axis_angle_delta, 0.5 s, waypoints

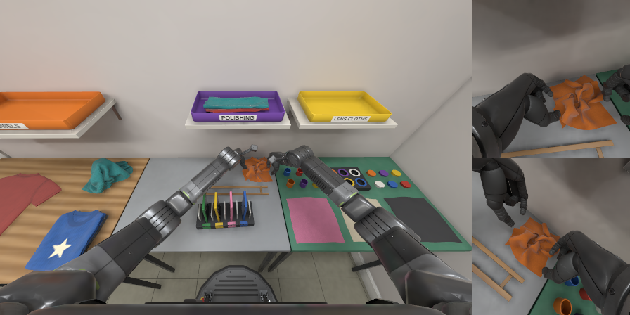R 568 -174 81, -4 15 -99, 97 23 0, 20, tips 15 23 124, 15 71 126, 6 44 74, -10 40 66, -22 39 59. L 596 -43 92, 9 -40 -91, -98 -21 0, 21, tips 15 -22 124, 15 -72 125, 7 -43 74, -10 -40 66, -21 -39 59. Base. Head 0 47. Camera 73 -2 703, 68 0 -73, 0 -100 0

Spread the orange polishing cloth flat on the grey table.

right position: 0.0 -0.1 -1.3; rotation: 0.90 0.03 0.44 5.3; gripper: 1.6; thumb: 0.0 0.2 0.0; index: 0.0 -0.1 0.0; middle: 0.0 -0.1 0.0; ring: 0.0 0.0 0.0; little: 0.0 0.0 0.0
left position: -0.7 0.1 -1.4; rotation: 0.99 -0.10 0.13 3.8; gripper: 1.5; thumb: 0.0 -0.1 0.1; index: -0.1 0.1 0.0; middle: -0.1 0.0 0.0; ring: 0.0 0.0 -0.1; little: 0.0 -0.1 0.0
base: 0.0 0.0 0.0
